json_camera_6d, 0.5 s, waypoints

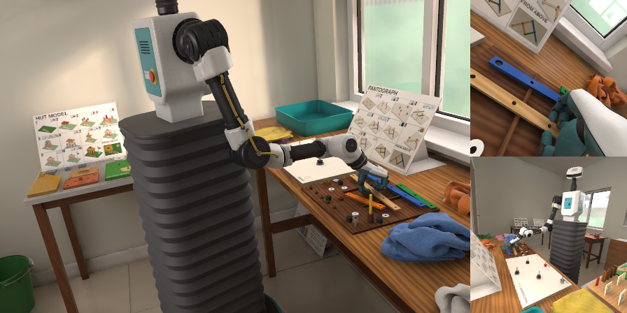R 464 126 1336, 12 93 34, 98 -17 11, 7, tips 18 31 106, 18 61 107, 6 44 72, -10 40 64, -21 40 57. Base. Camera 634, -12 -93 -34
{"arm": {"position": [0.464, 0.126, 1.336], "rotation": [-0.163, -0.316, 0.935, 0.979, -0.172, 0.113], "gripper": 0.007, "thumb": [0.018, 0.031, 0.106], "index": [0.018, 0.061, 0.107], "middle": [0.006, 0.044, 0.072], "ring": [-0.010, 0.040, 0.064], "little": [-0.021, 0.040, 0.057]}, "base": [0.000, 0.000, 0.000]}

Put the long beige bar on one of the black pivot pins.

{"arm": {"position": [0.461, 0.084, 1.323], "rotation": [-0.195, -0.311, 0.930, 0.973, -0.182, 0.143], "gripper": 0.000, "thumb": [0.018, 0.036, 0.103], "index": [0.020, 0.053, 0.104], "middle": [0.006, 0.044, 0.067], "ring": [-0.010, 0.040, 0.059], "little": [-0.021, 0.040, 0.054]}, "base": [0.000, 0.000, 0.000]}
